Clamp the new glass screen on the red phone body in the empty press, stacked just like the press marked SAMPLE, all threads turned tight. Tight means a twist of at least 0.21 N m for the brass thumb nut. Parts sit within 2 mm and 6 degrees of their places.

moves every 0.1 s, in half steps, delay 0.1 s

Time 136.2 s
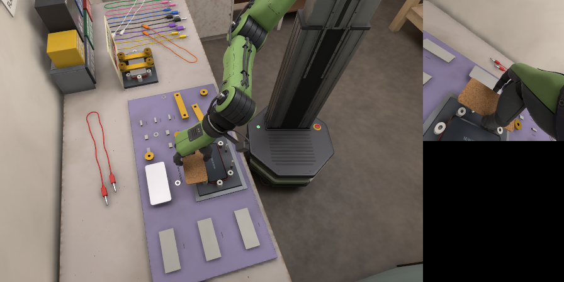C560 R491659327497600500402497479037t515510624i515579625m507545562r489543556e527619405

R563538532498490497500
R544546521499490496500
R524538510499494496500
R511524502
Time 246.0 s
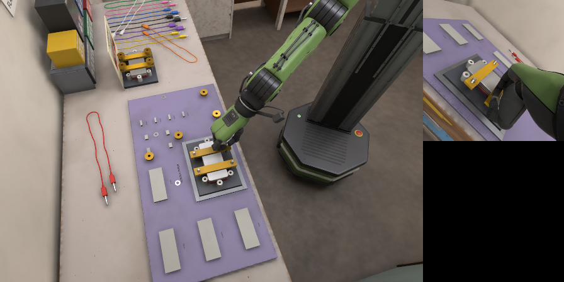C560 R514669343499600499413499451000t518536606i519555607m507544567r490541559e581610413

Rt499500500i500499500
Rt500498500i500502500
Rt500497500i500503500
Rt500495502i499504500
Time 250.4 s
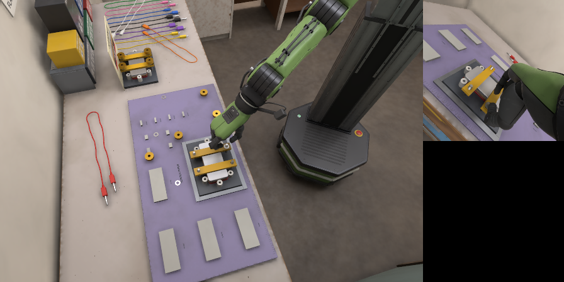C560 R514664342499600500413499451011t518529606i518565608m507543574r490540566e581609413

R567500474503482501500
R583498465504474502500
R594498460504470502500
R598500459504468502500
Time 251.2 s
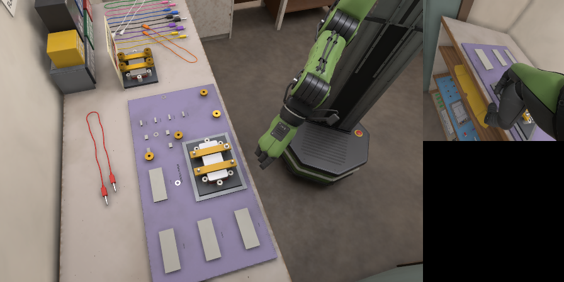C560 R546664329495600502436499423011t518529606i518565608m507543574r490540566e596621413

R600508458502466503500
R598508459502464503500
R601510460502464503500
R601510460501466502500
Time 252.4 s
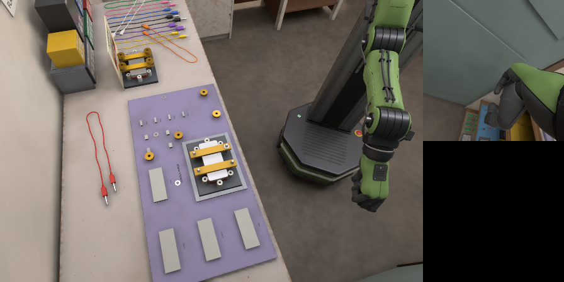C560 R604671305488599499502499400011t518529606i518565608m507543574r490540566e625623401

hold
hold
hold
B500500496
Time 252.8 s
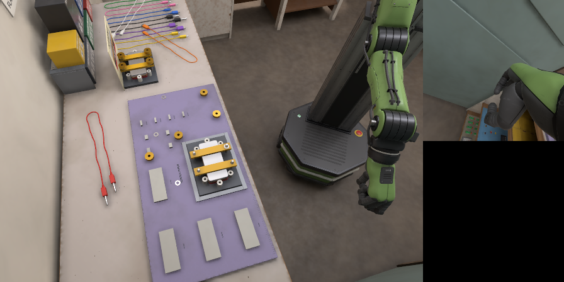C560 R606671305488599498505499400011t518529606i518565608m507543574r490540566e626622400

B500500488
B500500477
B500500468
R498498501 B500500460
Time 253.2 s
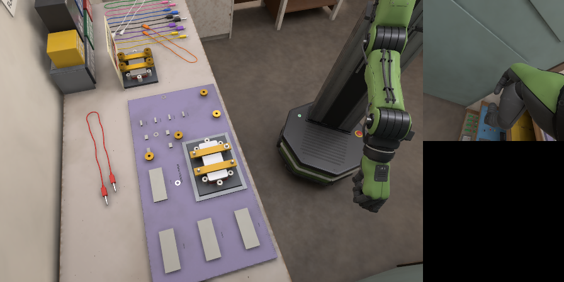C560 R602671307488599499502499400011t518529606i518565608m507543574r490540566e625622402

R498500501 B500500452
R498500501 B500500444
R498500501 B500500437
B500500432
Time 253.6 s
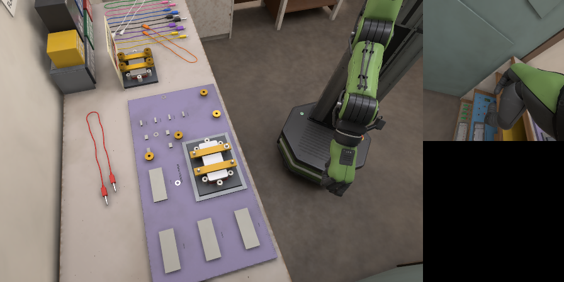C560 R582671319488599500488499401011t518529606i518565608m507543574r490540566e618622410

B501500426
B501500422
R498500501 B501500418
B501500415
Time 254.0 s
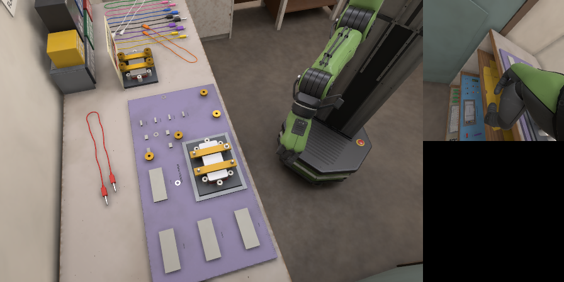C560 R556671342488599503468499405011t518529606i518565608m507543574r490540566e609622424

B501500414
B501500413
B501500414
B501500416
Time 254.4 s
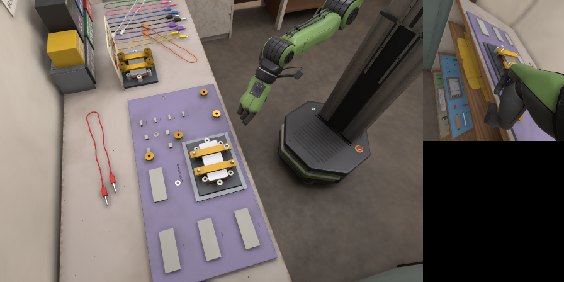C560 R531671376489599506446499416011t518529606i518565608m507543574r490540566e603622442

B501501419
B501501422
B501501426
B501501432
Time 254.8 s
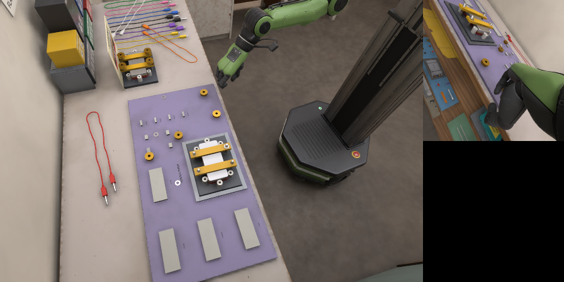C560 R516671413491599508427499431011t518529606i518565608m507543574r490540566e602622460

B501501439
R499500498 B501501446
B501501454
R499498498 B501501462
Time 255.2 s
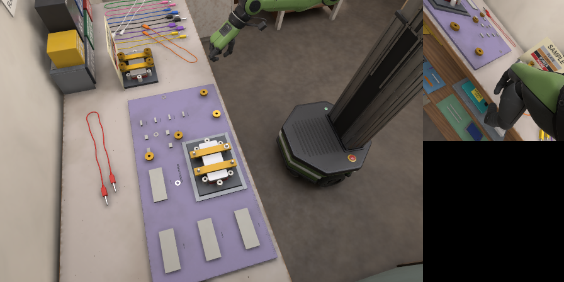C560 R511671444492599510416499445011t518529606i518565608m507543574r490540566e603622475

B501501470
R502500499 B501501479
B501501489
R501500497 B503501499
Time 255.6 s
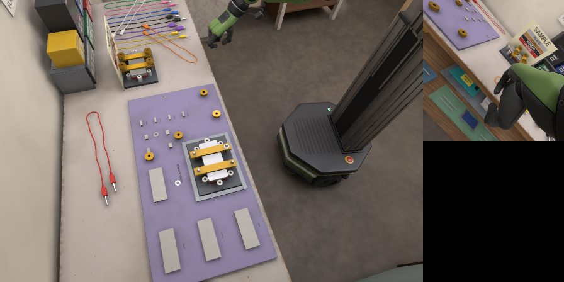C560 R510671459493599510412499453011t518529606i518565608m507543574r490540566e605622481

B511501509
B523501520
B535502525
R491508497 B546502530
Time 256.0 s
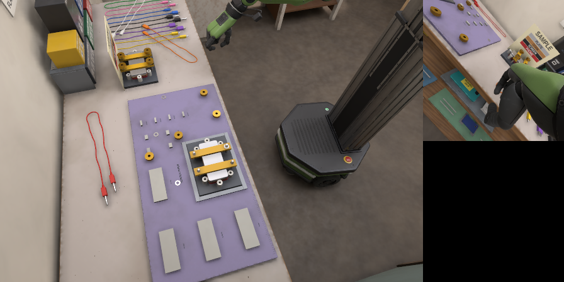C560 R507670452492599510414498450011t518529606i518565608m507543574r490540566e600622478

B555502537
B562502543
B566502548
B567502551
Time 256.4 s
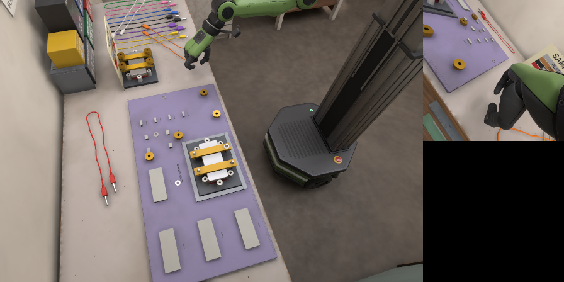C560 R487671426491599509421498439011t518529606i518565608m507543574r490540566e576622464

B567502553
B564502552
B559501548
B552501543
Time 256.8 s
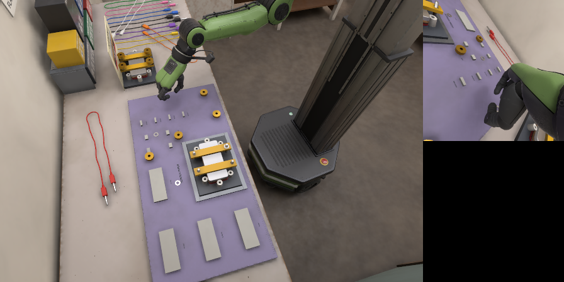C560 R466672391491599507431499427011t518529606i518565608m507543574r490540566e549622443

B543500536
B532500528
B520499517
R505494504
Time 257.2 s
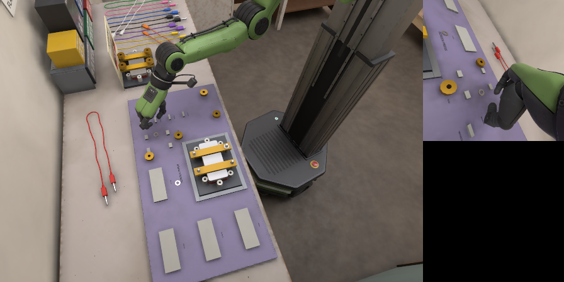C560 R456672366490599507439499420011t518529606i518565608m507543574r490540566e533622426

hold
hold
hold
R499502498
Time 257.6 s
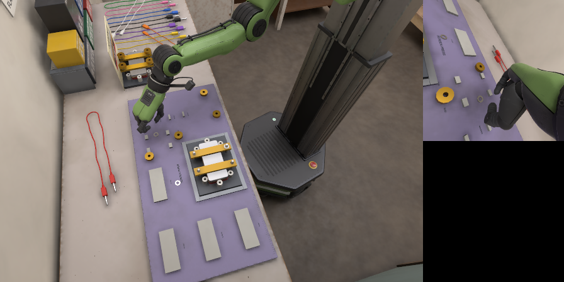C560 R456671364490599506440499420011t518529606i518565608m507543574r490540566e531622425

hold
hold
hold
R500504500t500498500i500502500 B500500500
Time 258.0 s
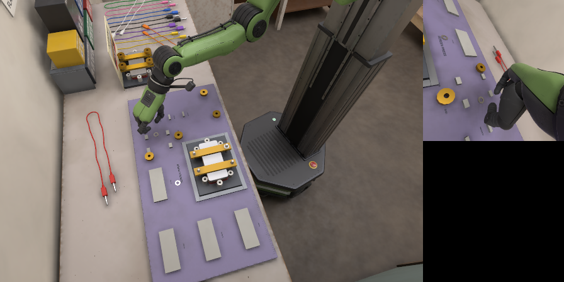C560 R456671363490599506440499420011t518529606i518565608m507543574r490540566e532622424

R499512498
R499520496
R499522496
R501514497
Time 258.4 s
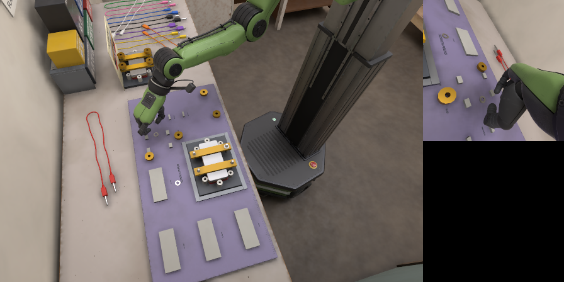C560 R456674363490599506440499420013t518527606i518567608m507543574r490540566e531622424

hold
R500502500
hold
R500500500
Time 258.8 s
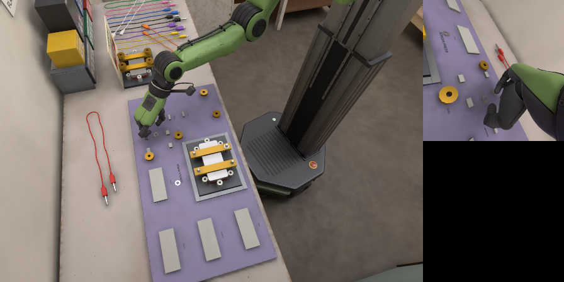C560 R456675362489599506440499420013t518527606i518567608m507543574r490540566e531621424

hold
R502502499
R504512492500498500500
R507522488
R505526489500498500500
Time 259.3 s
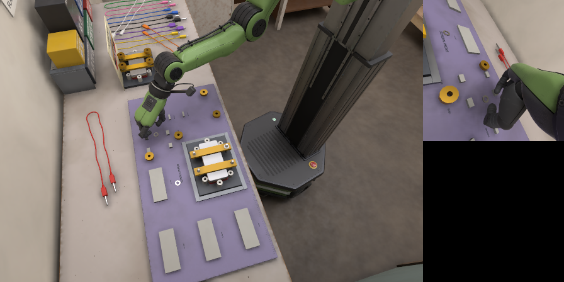C560 R456676362489599506441499419013t518527606i518567608m507543574r490540566e531621424

R503524493
R502514496
R502504499
hold
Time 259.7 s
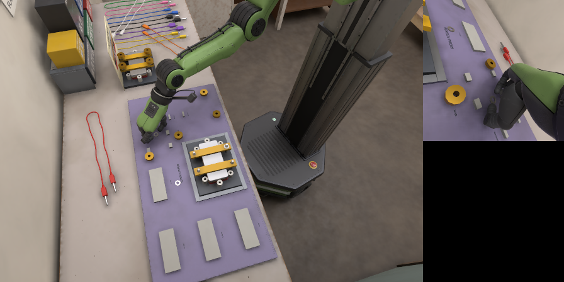C560 R456681360489599506441499419013t518527606i518567607m507543574r490540566e530620423

hold
Rt500504500i500496500
Rt500505500
Ri500496500
Ri501496500
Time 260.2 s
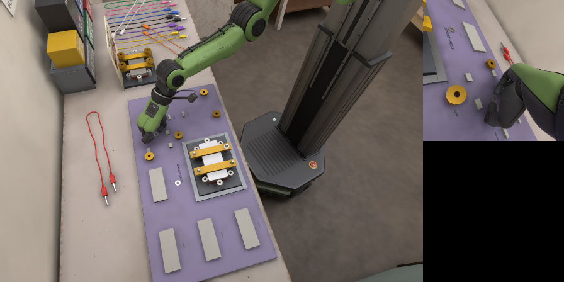C560 R457681360489599506441499419008t518530606i518565607m507543574r490540566e530620423

Ri501496500
Rt500501500i501496501
Rt500502500i500496501
Rt500503500i500496501
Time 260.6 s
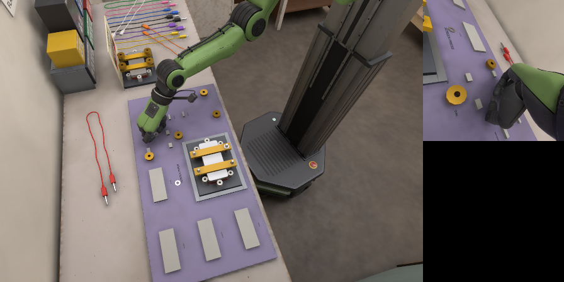C560 R457681360489599506441499419005t518532606i519561607m507543574r490540566e530620423

Rt500503500i500495500
Rt500501500i500499500
Rt500501498i500498498m500500499r500500499
Rt500502498i500497498m500500497r500500497
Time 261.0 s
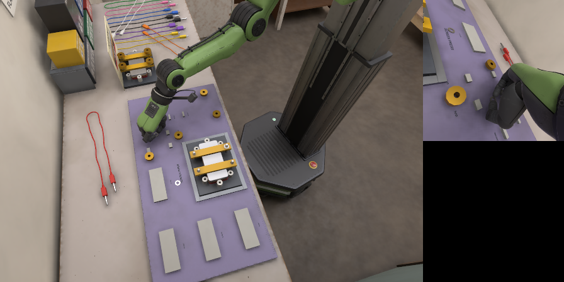C560 R457681360489599506441499419002t517534607i518559608m507543574r490540566e530620423

Ri501496498
Rm500500497r500500497
Rm500500497r500500497
Ri500497499m500500497
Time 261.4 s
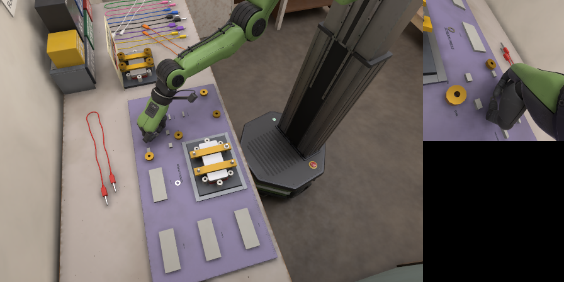C560 R457681360489599506441499419002t517533606i519559607m507543570r490540562e530620423

Rm500500497r500501498
hold
R500494500
R500482500
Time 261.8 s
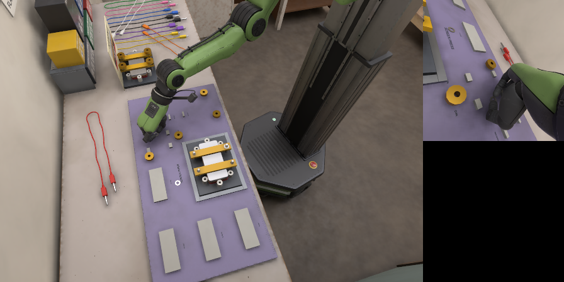C560 R457681360489599506441499419002t517534606i518559607m507543567r490541560e530620423

R500460500500498500500
R499442498t500502500i500498500m500501499r500501499
R499430498500498500500t500502501i500498501m499500507r500499506
R500452500t500503501i500497501
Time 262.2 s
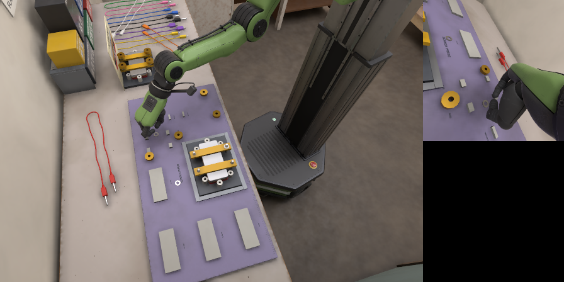C560 R457672360490599506442499418000t518536605i519555607m507544567r490542560e531621423

R500480500t500503501i500496501
R500500500500500500500t500504500
Rt500504500
Rt500504500
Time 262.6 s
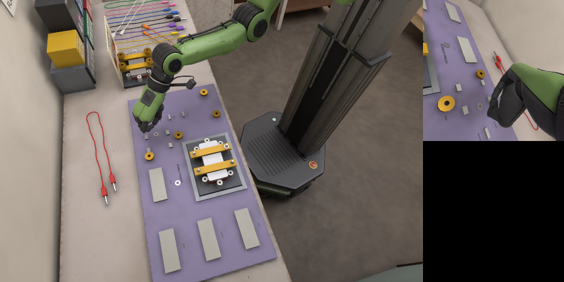C560 R457668360489599506443499418000t518539606i519552608m506543573r490540566e532621423

hold
R499506503t500497500i500504499
R498512504500502500500t500490500i499510499
R497520507t500486500i499513499
R496526508500502500500t500489501
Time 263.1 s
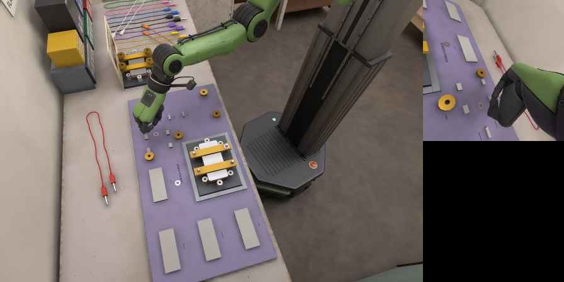C560 R457669361489599506442499418000t517538607i519556608m506543574r490540566e532621423

R496532508500504500500
R496530508t500498499i499502500
R498518504t500499499
hold
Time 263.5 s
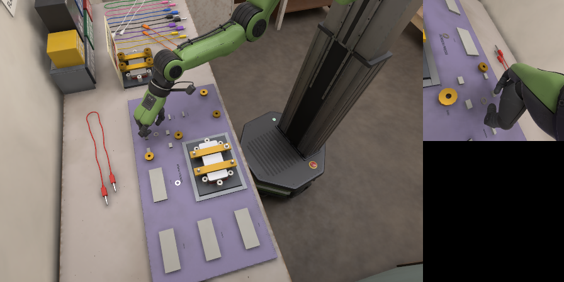C560 R456675362490599506440499420013t517527607i518567608m506543574r490540566e531621424

hold
R505510494
R509524489500498500500
R508528490
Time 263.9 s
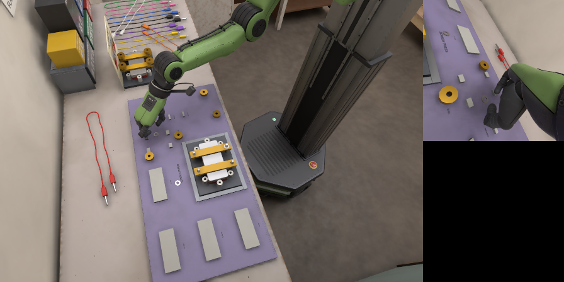C560 R456676362489599506441499420013t517527606i517567608m506543574r490540566e531621424

R503524493
R501514497
hold
hold
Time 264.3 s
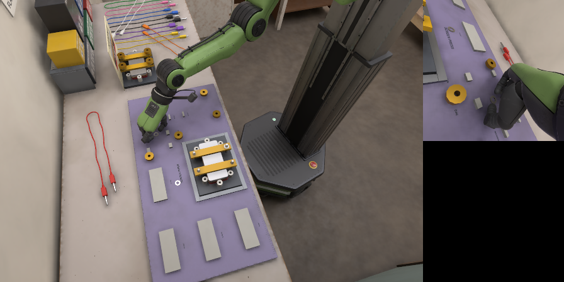C560 R457681361489599506441499419013t517527606i517567607m506543574r490540566e530620423

Rt500504500i500496501
Rt500505500
Ri501495500
Ri501494500
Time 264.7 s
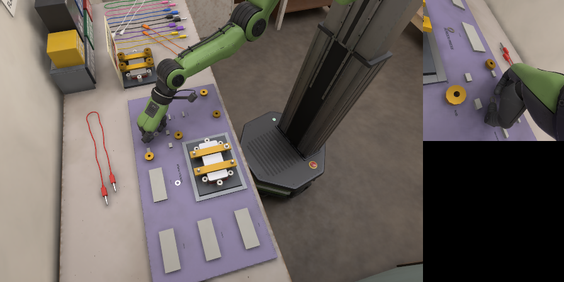C560 R457681360489599506441498419009t517530606i517565608m506543574r490540566e530620423

Rt500502500
Ri500495500
Rt500502500i500495500
Rt500503500i500495500
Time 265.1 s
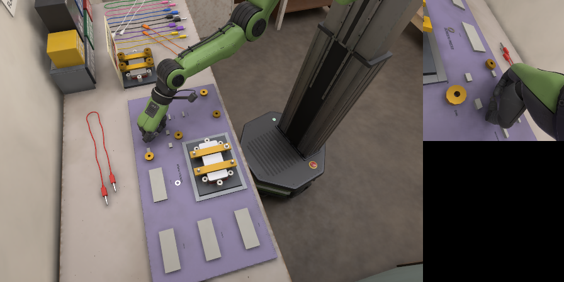C560 R457681360489599506441498419004t517533606i518560608m506543574r490540566e530620423

Rt500503500i501495500
Rt500500499i500498499
Rt501502498i501497498m500500497r500500497
hold
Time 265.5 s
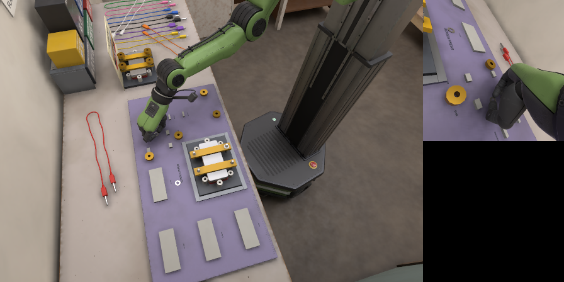C560 R457681360489599506441498419003t517533607i518558608m506543574r490540566e530620423

Rt501504498i501496498m500500497r500500497
Ri500496499m500500497r500500497
Rm500500497
Rm500500497r500501497
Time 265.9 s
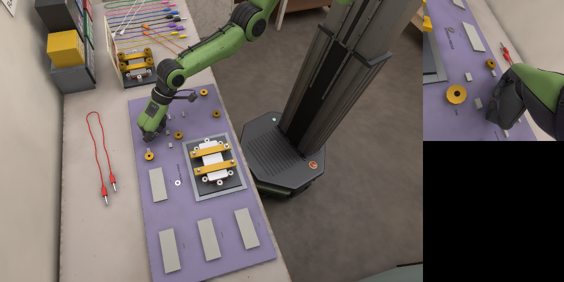C560 R457681361489599506441499419002t518533606i518558608m506543569r490540562e530621423

R500500500
R500496500
R500492500
R500486500500498500500
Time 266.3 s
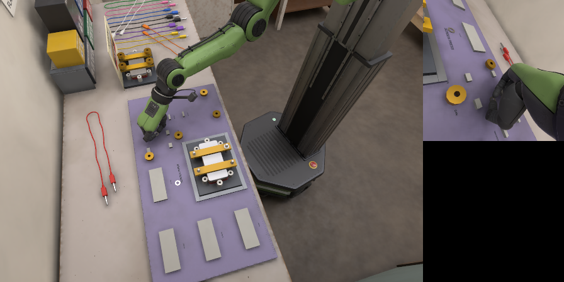C560 R457680361490599506441499419000t518535606i519556607m506543567r490541559e531621423

R500482500t500502500i501498499m500501499
R500478500i500498499
R500480500t499502502i500497501m500500508r500499507
Rt499503501i500497501
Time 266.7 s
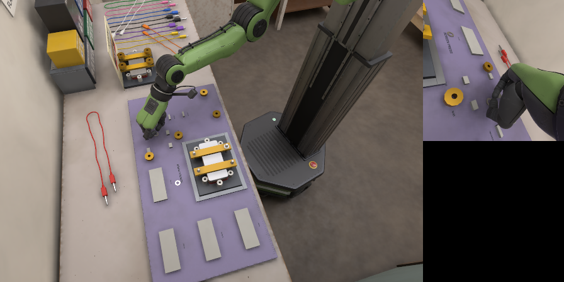C560 R457676361489599506442499419000t518537605i519554606m506544566r490541559e531621423

R500496500t499504501
Rt500504500
Rt500501499
Rt501502498i501497498m500500498r500500498
R501498502t500497502i500501502m500500499r500500499
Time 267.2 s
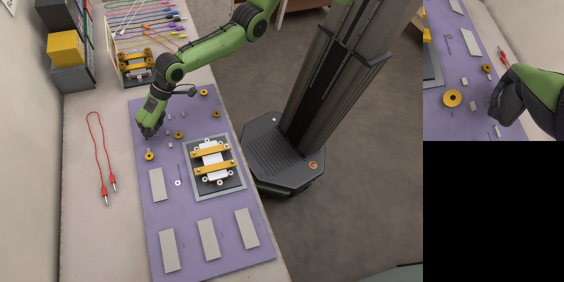C560 R457676361490599506442499419000t517540607i519552608m506543574r490540566e531621423

R503496505501502497500t497485509i497515508
R507494510502504492500t498472512i496529511m500500501r500500501
R509490516504506488500t498472509i497528507
R513486523506510484500t499481504i498520504
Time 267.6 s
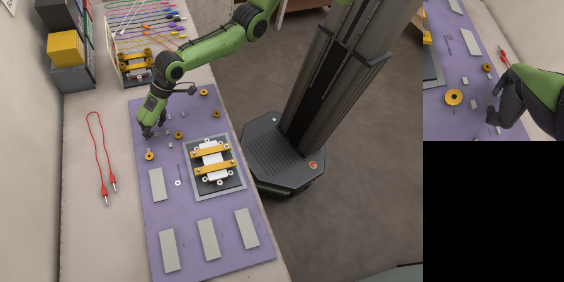C560 R458675362493600507440502420022t515521617i516572618m506543574r490540565e532621424

R516486528505514479500t499491501i499509501
R516490528505514479500
R513494523506512484500
R507498514503508491500
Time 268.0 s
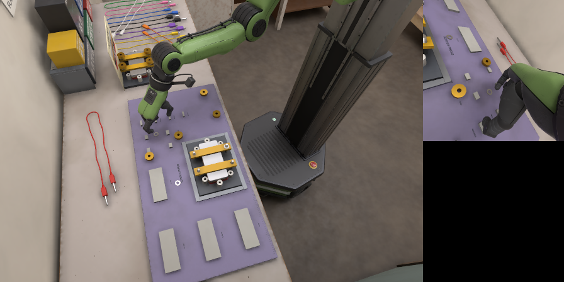C560 R462672367507599511434513426042t514507619i515586620m506543574r490540566e531622425

Rt501500500
hold
R500500500502500499500
hold
